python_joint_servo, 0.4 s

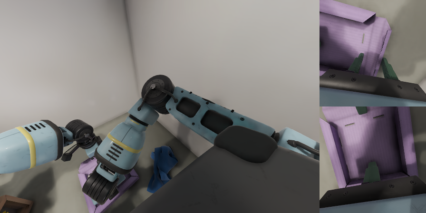R joints 113 -5 -125 104 64 -60 111, 376 55 16, 29 5 -95, 18 -98 0, 0. L joints 112 12 -121 76 -81 61 -19, 537 77 36, 2 1 -100, 99 17 2, 52. Torso joints 457. Base. Camera 152 -47 582, 64 -41 -65, -55 -84 0
right.servo_j([1.978, -0.088, -2.189, 1.822, 1.111, -1.039, 1.940])
right.gripper.move(0.000)
left.servo_j([1.955, 0.214, -2.113, 1.328, -1.417, 1.060, -0.334])
left.gripper.move(0.052)
torso.move(0.457)
base.move(0.000, 0.000, 0.000)

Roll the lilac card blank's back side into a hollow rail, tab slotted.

right.servo_j([1.952, -0.095, -2.211, 1.786, 1.087, -1.021, 1.936])
left.servo_j([1.930, 0.223, -2.086, 1.328, -1.345, 1.106, -0.380])
left.gripper.move(0.050)
torso.move(0.455)
